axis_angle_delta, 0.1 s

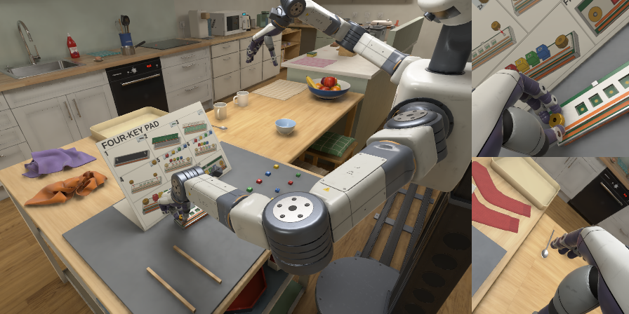R 616 -107 402, 0 0 -100, 100 0 0, 96, tips 15 -12 123, 21 106 124, 4 106 125, -13 107 122, -28 104 102. L 588 431 46, 0 0 -100, -98 21 0, 11, tips 17 -34 124, 24 -62 126, 5 -58 124, -10 -42 56, -22 -42 51. Base. Camera 99 828 633, 49 -70 -53, -83 -56 -3

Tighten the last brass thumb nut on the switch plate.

right position: 0.0 -0.1 0.0
left position: 0.0 -0.3 0.1; rotation: 0.00 0.00 1.00 0.5; gripper: 0.0; thumb: 0.1 0.0 0.0; index: 0.0 0.1 0.0; middle: 0.0 0.0 -0.1; ring: 0.0 0.1 0.0; little: 0.1 0.0 0.0
base: 0.0 0.0 0.0
